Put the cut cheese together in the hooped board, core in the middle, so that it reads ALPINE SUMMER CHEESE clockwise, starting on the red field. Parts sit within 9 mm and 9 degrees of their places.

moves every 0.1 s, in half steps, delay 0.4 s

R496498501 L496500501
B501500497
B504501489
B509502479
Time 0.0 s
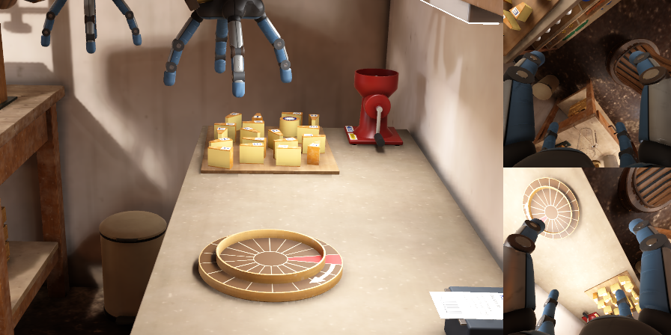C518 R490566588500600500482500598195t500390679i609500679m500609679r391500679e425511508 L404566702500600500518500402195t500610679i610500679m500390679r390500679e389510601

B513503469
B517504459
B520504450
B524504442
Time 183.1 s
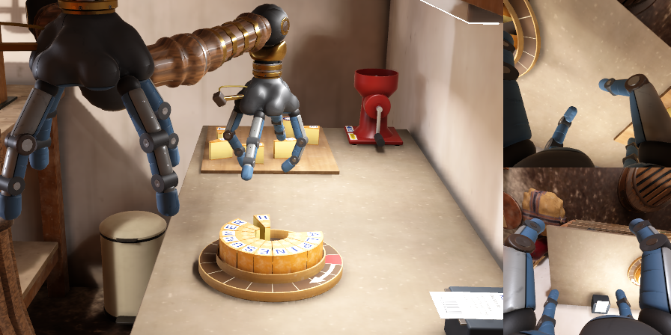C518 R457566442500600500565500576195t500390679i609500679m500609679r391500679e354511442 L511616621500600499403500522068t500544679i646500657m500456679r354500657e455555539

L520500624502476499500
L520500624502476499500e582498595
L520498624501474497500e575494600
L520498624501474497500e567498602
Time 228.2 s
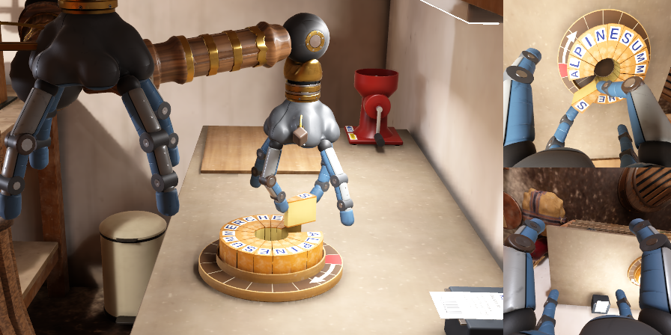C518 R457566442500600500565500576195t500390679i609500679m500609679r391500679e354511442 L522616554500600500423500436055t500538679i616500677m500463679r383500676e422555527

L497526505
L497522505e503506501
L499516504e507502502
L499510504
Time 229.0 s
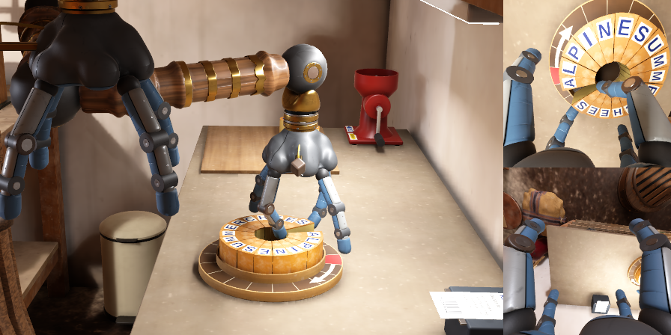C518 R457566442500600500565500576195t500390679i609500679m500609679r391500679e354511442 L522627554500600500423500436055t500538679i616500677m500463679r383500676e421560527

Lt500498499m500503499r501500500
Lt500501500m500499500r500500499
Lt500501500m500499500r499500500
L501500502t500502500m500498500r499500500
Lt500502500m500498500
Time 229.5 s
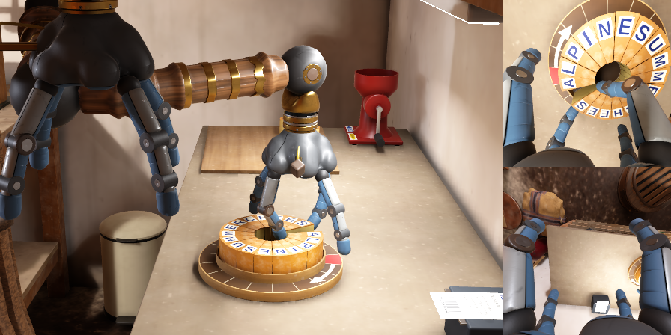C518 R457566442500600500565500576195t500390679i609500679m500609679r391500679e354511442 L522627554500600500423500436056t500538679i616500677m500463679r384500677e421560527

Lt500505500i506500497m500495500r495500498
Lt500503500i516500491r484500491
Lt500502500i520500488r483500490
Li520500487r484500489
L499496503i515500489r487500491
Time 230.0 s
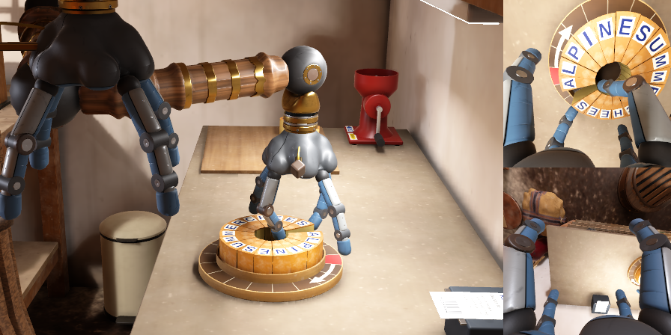C518 R457566442500600500565500576195t500390679i609500679m500609679r391500679e354511442 L522627554500600500423500436063t500542679i617500677m500459679r382500676e421560527

L499482503r490500493
L499466504i505500496r493500494
L501450508i503500498r496500497
L502442518498502501500
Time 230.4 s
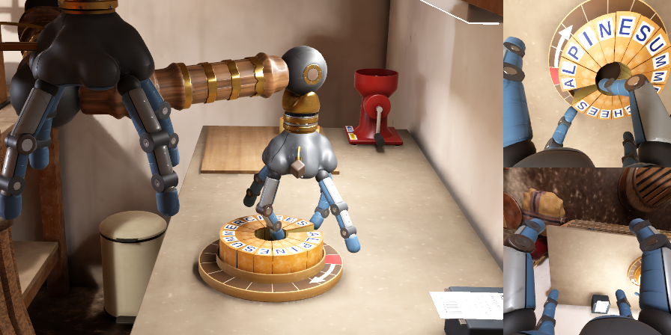C518 R457566442500600500565500576195t500390679i609500679m500609679r391500679e354511442 L522627554500600500423500436068t500544679i641500661m500456679r360500662e421560527

L505462547501506502500i501500499
L509488577501510502500e536494507
L511500604500512500500e553500514
L513500622500514500500e563508519
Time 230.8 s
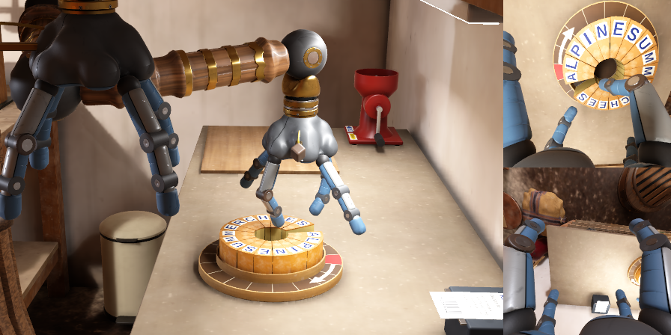C518 R457566442500600500565500576195t500390679i609500679m500609679r391500679e354511442 L522617556500600499422500437068t500544679i646500658m500456679r354500658e423556527

L514500630500516500500e573510524
L514500630500516500500e582508532
L513500628501516502500e586508537
L515498628503516501500e582508538
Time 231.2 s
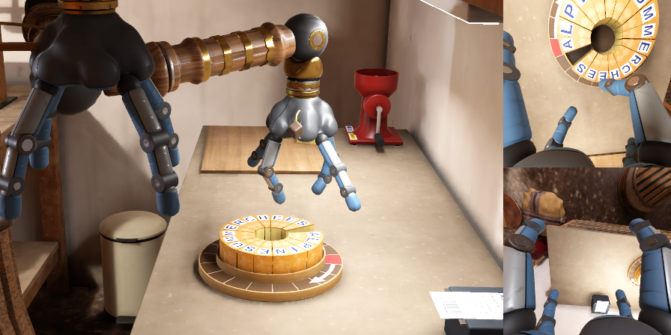C518 R458566442500600500565500576195t500390679i609500679m500609679r391500679e354511442 L524616577500600499417500444068t500544679i646500657m500456679r354500658e433555529

L515500630502516499500e585512546
L514500630502516499500e587508553
L514500630502516499500e587506560
L513500628502514499500e588504568
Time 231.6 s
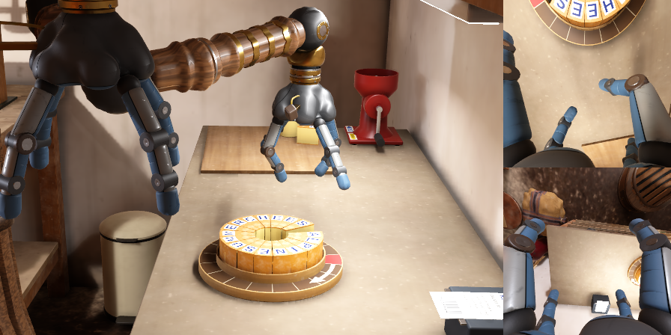C518 R457566442500600500565500576195t500390679i609500679m500609679r391500679e354511442 L528616609499600499410499457068t500544679i646500657m500456679r354500658e451556537

L513500628502514499500
L512500627502516499500
L512498627500516500500
L512498627500516500500e574500589
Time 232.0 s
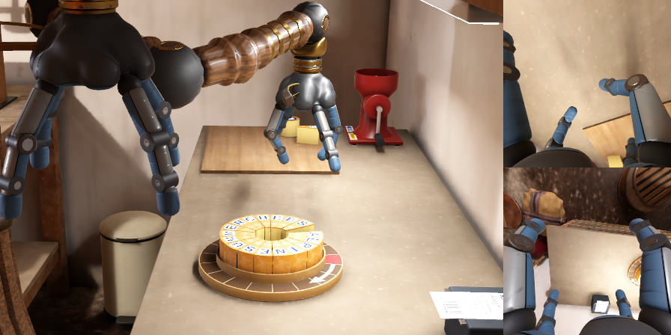C518 R458566443500600500565500576195t500390679i609500679m500609679r391500679e354511442 L531616634499600499406499467068t500544679i646500657m500456679r354500658e472557551

L513498628501516497500e565498590
L512498627501516497500e561500596
L512500627501516497500e557498601
L514498626501514497500
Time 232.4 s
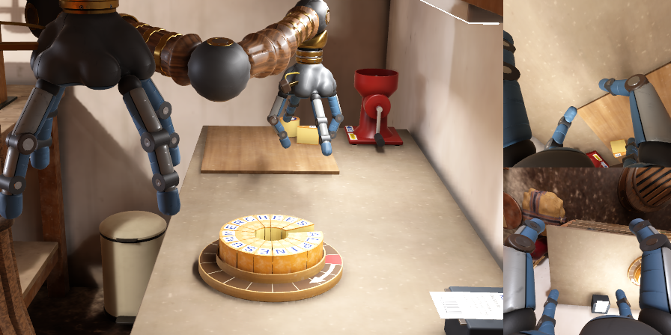C518 R458565443500600500565500576195t500390679i609500679m500609679r391500679e354511442 L534616662499600499402499480068t500544679i646500657m500456679r354500658e490557571

L512496627502514499500
L512498627502516499500e535498606
L512498627503516497500e529494606
L513498622503516497500e522500611
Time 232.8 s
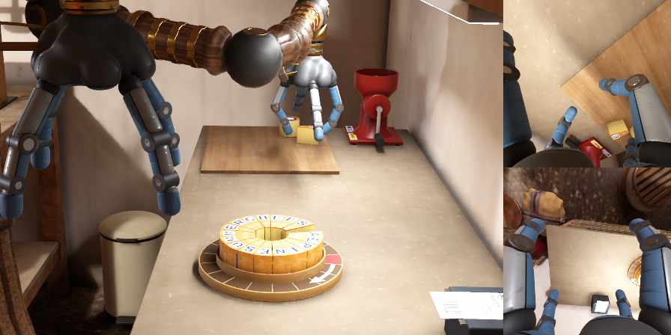C518 R458565443500600500565500576195t500390679i609500679m500609679r391500679e354511442 L537616690499600499400499492068t500544679i646500657m500456679r354500658e503556595

L512506612501514497500e514504605
L510514596501512497500e507502586
L506522563501508497500
L504522530
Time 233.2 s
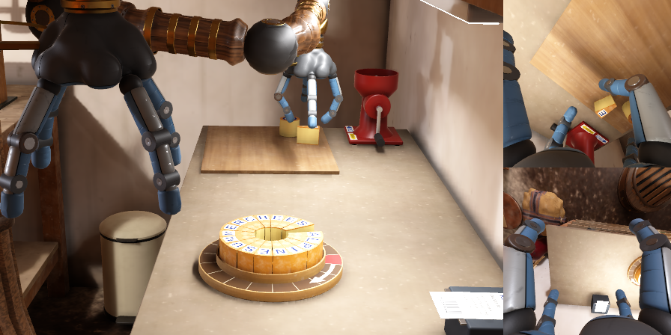C518 R458565443500600500565500576195t500390679i609500679m500609679r391500679e354511442 L540616719499600499400499505068t500544679i646500657m500456679r354500658e510555621

L501512508503500497500
hold
L499498498
hold
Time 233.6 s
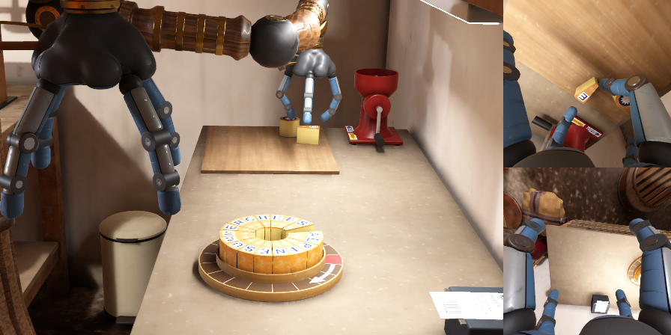C518 R458565443500600500565500576195t500390679i609500679m500609679r391500679e354511442 L542621734499600499401499511068t500544679i646500657m500456679r354500658e511556636

L498500501
L497510499
L499522496
L499526498
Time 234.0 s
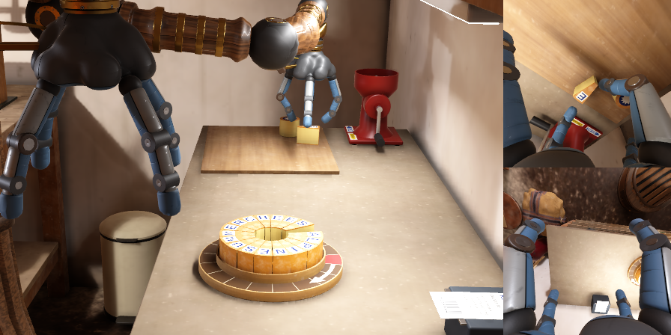C518 R458566443500600500565500576195t500390679i609500679m500609679r391500679e354511442 L542622734500600500401500511068t500544679i646500657m500456679r354500658e511557636

L497524499
L497516499
L497510499
hold
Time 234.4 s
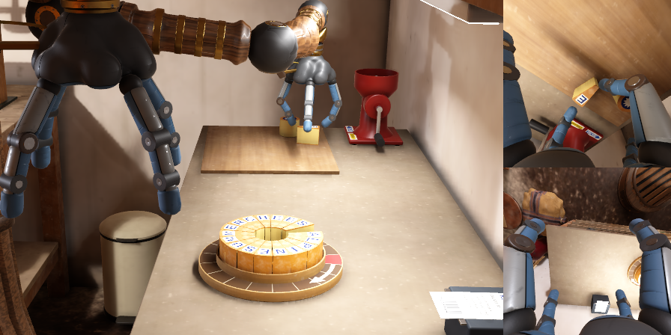C518 R458565443500600500565500576195t500390679i609500679m500609679r391500679e354511442 L543626734500600500401500511068t500544679i646500657m500456679r354500658e511560636

hold
hold
hold
hold
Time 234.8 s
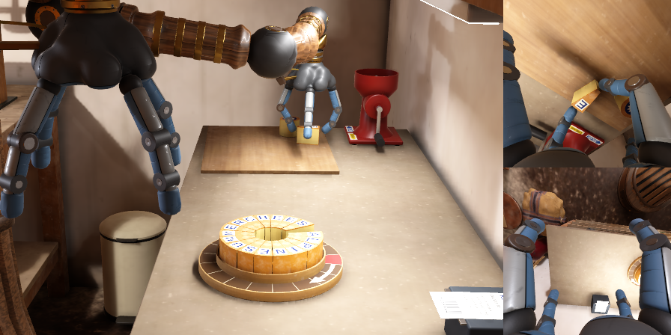C518 R458565443500600500565500576195t500390679i609500679m500609679r391500679e354511442 L543629734500600500401500511068t500544679i646500657m500456679r354500658e511562635

L495496497
hold
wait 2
Lt500496500m500504500
Lt500495500m500505500
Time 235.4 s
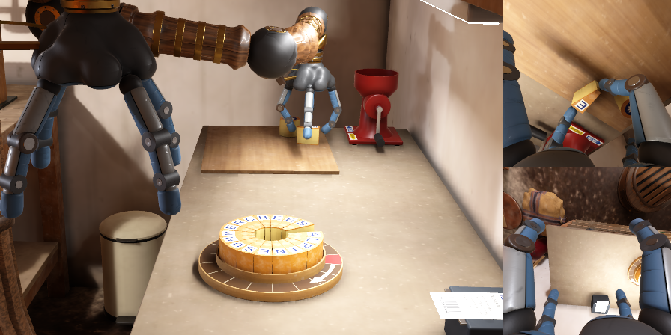C518 R458565443500600500565500576195t500390679i609500679m500609679r391500679e354511442 L542629733500600500401500511068t500544679i646500657m500456679r354500658e511561635

Lt500495500m500505500
Lt500495500m500506500
Lt500494500m500506500
Lt500498499i499500501m500504499
Lt500495497i496500504m500508496r503500502
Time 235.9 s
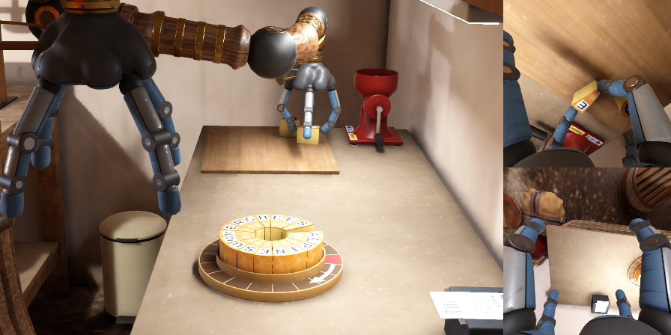C518 R458565443500600500565500576195t500390679i609500679m500609679r391500679e354511442 L542629734500600500401500511059t500539679i646500657m500461679r354500658e511561635

Lt500492496i492500506m500513494r507500506
L497492499i492500506r508500506
L496476499t500491497i492500506r508500506
L496456499i492500506r508500506e504472499
L498432501i492500505r508500505
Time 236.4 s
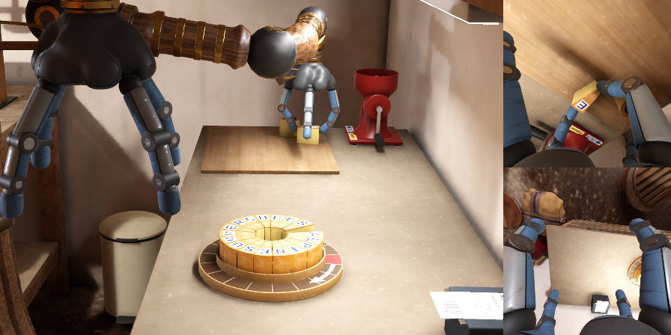C518 R458565443500600500565500576195t500390679i609500679m500609679r391500679e354511442 L542629733500600500401500511056t500538679i644500659m500462679r356500659e511561635

L499420496i492500505r508500505
L496428487i492500505r508500505
L494444468500498500500i492500505r508500505
L491470435500496500500i491500505r509500505e497486434
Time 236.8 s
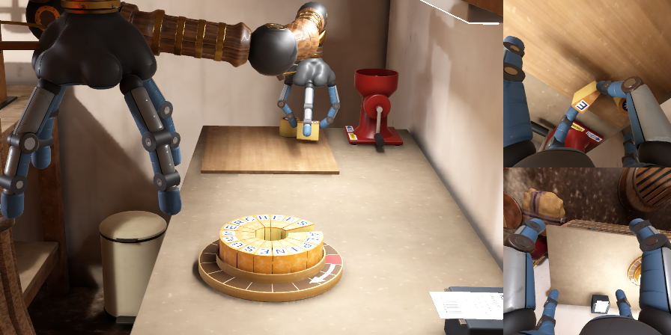C518 R458565443500600500565500576195t500390679i609500679m500609679r391500679e354511442 L542622733500600500401500511055t500537679i633500667m500463679r366500667e511556635

L490490404498494501500i492500504r508500504
L488498382499492503500
L486498374501490502500i496500502r504500502e475510380
L485498372500490500500
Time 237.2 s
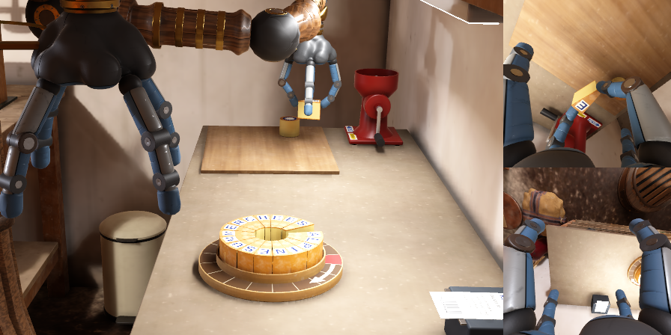C518 R458565443500600500565500576195t500390679i609500679m500609679r391500679e354511442 L542609728501600500400501510055t500537679i623500673m500463679r376500673e511551627

L485498372498492501500
L485500372499492503500e455508389
L487500372499490503500
L486498370498490501500e442496393
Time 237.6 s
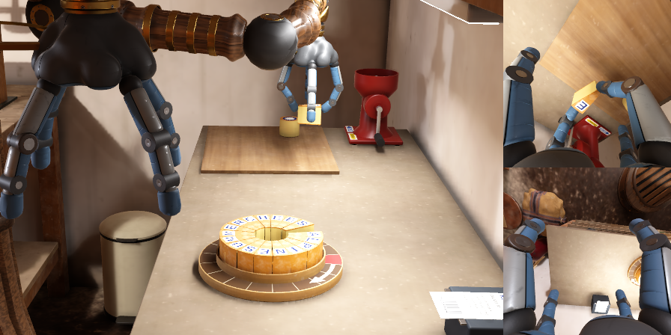C518 R458566443500600500565500576195t500390679i609500679m500609679r391500679e354511442 L540608702501600501400501503055t500537679i617500677m500463679r383500677e506553601

L485498372498492501500e432468390
L485498372498492501500e429468399
L487498372498492501500e426486409
L487500372499490503500e422506416
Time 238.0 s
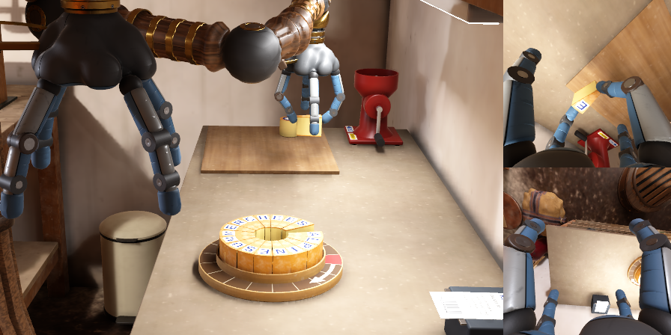C518 R458565443500600500565500576195t500390679i609500679m500609679r391500679e354511442 L537608674501600501400501496055t500537679i616500677m500463679r384500677e495553577

L488496373499490503500e417506420
L486498376498492501500e418504430
L486498376498492501500e415504435
L488498373498492501500e415500442
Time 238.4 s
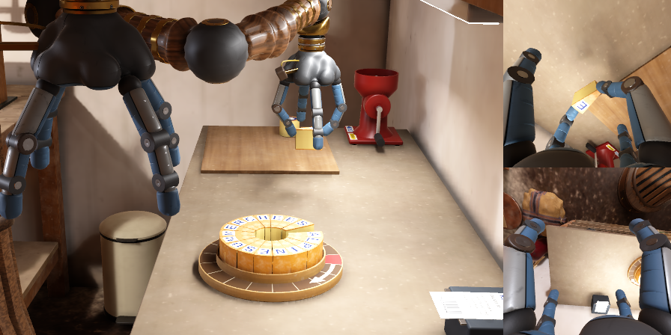C518 R458566443500600500565500576195t500390679i609500679m500609679r391500679e354511442 L534608645501600500401501490055t500537679i616500677m500463679r384500677e478550555

L488498373498492501500e415500448
L488498375500492500500e418502455
L488498375500492500500e422500462
L488500375498492501500e429502469
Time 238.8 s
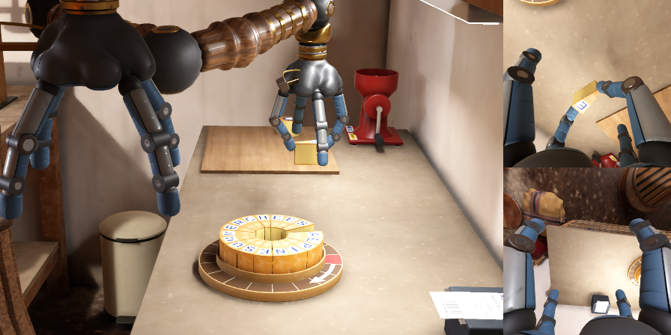C518 R458565443500600500565500576195t500390679i609500679m500609679r391500679e354511442 L532608617500600500402500482055t500537679i616500677m500463679r384500677e458550541

L489498377497492499500e435502475
L489498377497490499500e441500480
L488500380498492501500e448494483
L489502390498494501500
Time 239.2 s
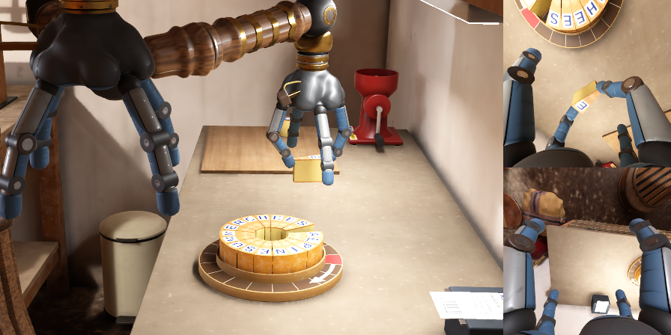C518 R457566442500600500565500576195t500390679i609500679m500609679r391500679e354511442 L529608588500600501403500476055t500537679i616500677m500463679r384500677e440550532

L492508412497494499500
L495518447497496499500
L498522475
L501512496
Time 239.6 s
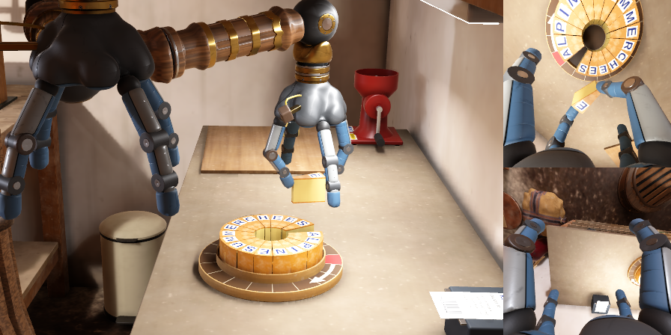C518 R457566442500600500565500576195t500390679i609500679m500609679r391500679e354511442 L527608561500600501405500469055t500537679i616500677m500463679r384500677e427550527

L501502502498500501500
L499498504
hold
hold
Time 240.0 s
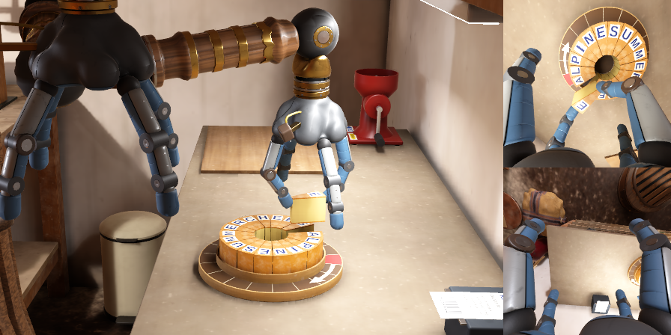C518 R457566442500600500565500576195t500390679i609500679m500609679r391500679e354511442 L526612549500600501406501467055t500537679i616500677m500463679r384500677e424552527

hold
L502500506
hold
L502500506
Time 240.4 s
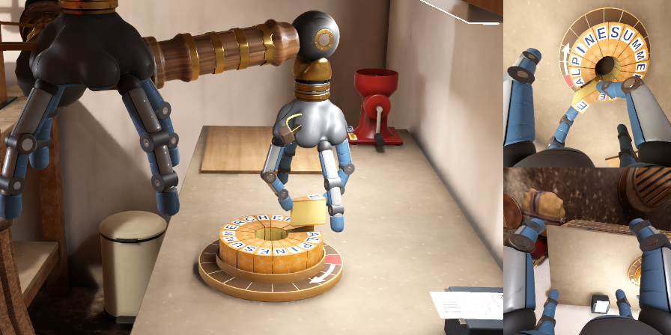C518 R457566442500600500565500576195t500390679i609500679m500609679r391500679e354511442 L526612549500600500406500467055t500537679i616500677m500463679r384500677e424552527

hold
hold
L499500503
L499512503
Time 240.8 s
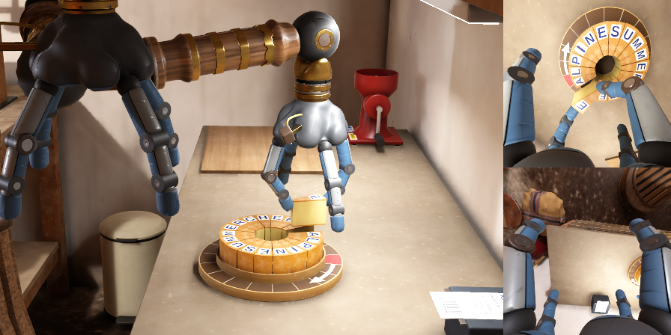C518 R457566442500600500565500576195t500390679i609500679m500609679r391500679e354511442 L526612550500600500406500467055t500537679i616500677m500463679r384500677e425552527

L496526501
L494534500e498512501
L492532501e498510501
L492530501e496518501
L494530502
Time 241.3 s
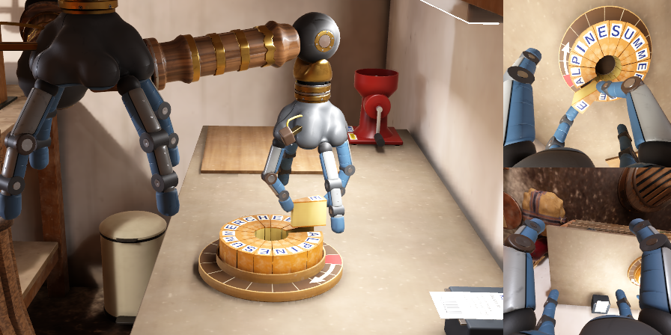C518 R457566442500600500565500576195t500390679i609500679m500609679r391500679e354511442 L526614550500600500406500467055t500537679i616500677m500463679r384500677e424554527

L497526503
L499522503498500501500
L501516502
L501510504
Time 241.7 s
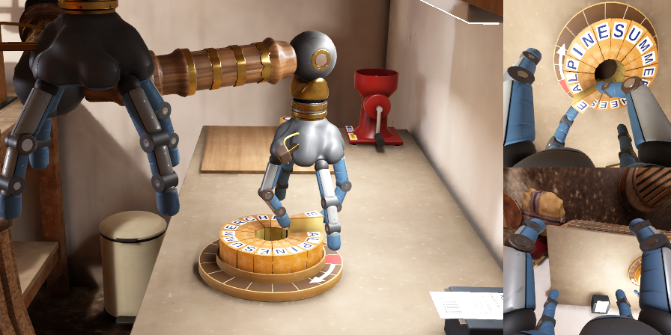C518 R457566442500600500565500576195t500390679i609500679m500609679r391500679e354511442 L524623549500600500406500467055t500537679i616500677m500463679r384500677e423557527

hold
hold
L499500503t500493497m500509497
Lt500498499m500503499
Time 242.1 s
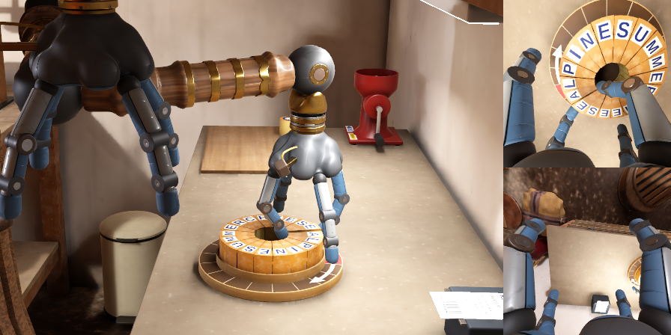C518 R457566442500600500565500576195t500390679i609500679m500609679r391500679e354511442 L524627549500600500406500467055t500537679i616500677m500463679r384500677e423559527

Lt500501500m500499500
Lt500501500m500499500
Lt500502500m500499500
Lt500503500m500498500
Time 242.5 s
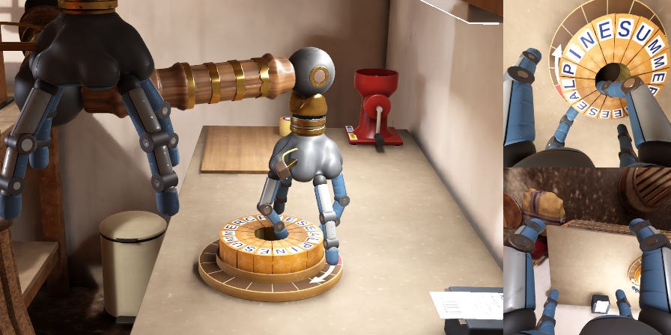C518 R457566442500600500565500576195t500390679i609500679m500609679r391500679e354511442 L524627549500600500406500467058t500538679i616500677m500461679r384500677e423560527

Lt500503500m500497500
Li504500498m500498500r496500498
L499496503i516500491r484500491
L499482503i520500489r481500489
L499466504i519500488r481500488
L501450508i515500489r486500490
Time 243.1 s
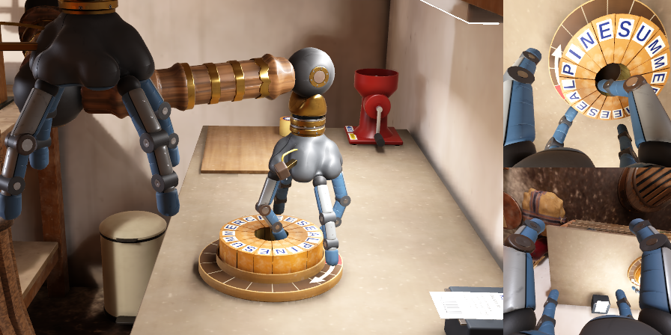C518 R457566442500600500565500576195t500390679i609500679m500609679r391500679e354511442 L524627549500600500406500467064t500542679i616500677m500458679r383500677e423560527

L501444516i510500492r490500492e510472499
L500462544i507500494r493500494e520478502
L502486575e527496506
L505500604500498500500e539506510
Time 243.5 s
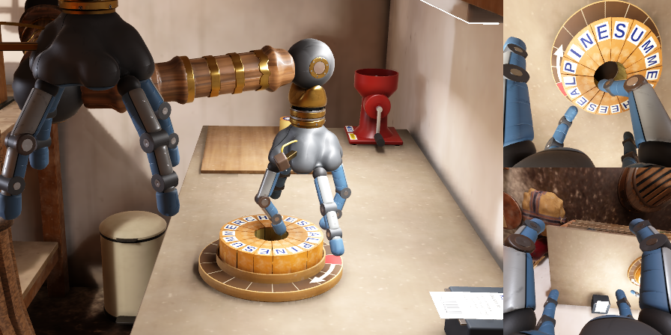C518 R457566442500600500565500576195t500390679i609500679m500609679r391500679e354511442 L524620550500600500406500467064t500542679i639500664m500458679r361500664e423557527

L505502623i502500498e551508515
L504500627501498502500e559510519
L502498628i503500497e564506521
L502500628502496499500e570506527
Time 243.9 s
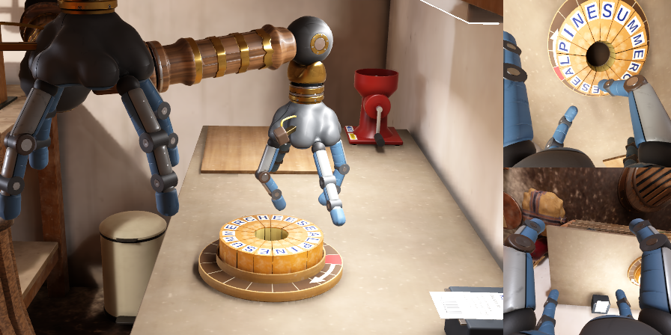C518 R457566442500600500565500576195t500390679i609500679m500609679r391500679e354511442 L525616565500600499406500466064t500542679i644500660m500458679r355500658e428554528

L502500628e574510532
L504498627e580506539
L505500629501498502500
L505500629
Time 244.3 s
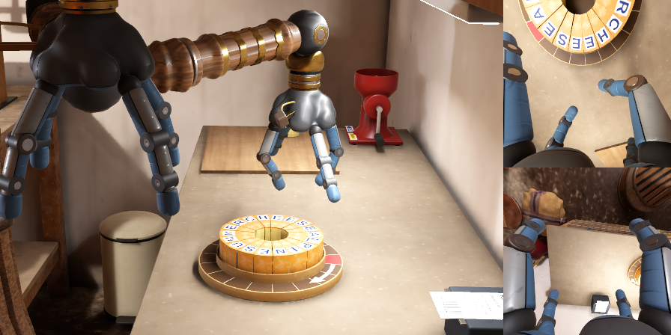C518 R457566442500600500565500576195t500390679i609500679m500609679r391500679e354511442 L526616593500600499406500465064t500542679i644500660m500458679r354500658e442555533

L504500627502496499500
L502500628e581506562
L502500628502498499500e581500566
L502498628502498499500e579502573
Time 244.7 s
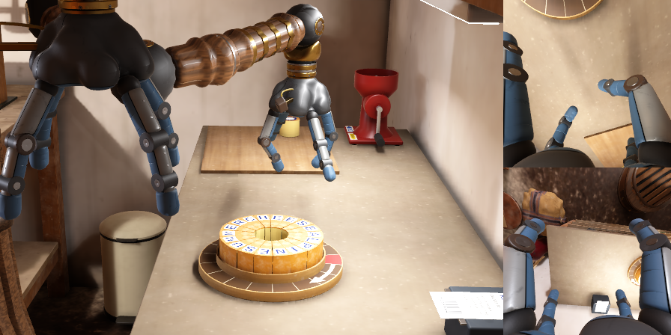C518 R458566442500600500565500576195t500390679i609500679m500609679r391500679e354511442 L527616621499600499407499464064t500542679i643500660m500458679r354500658e461556543

L501498626e578502582
L503500625502498499500e572504586
L503500625502496499500e568504591
L501498626e564502597
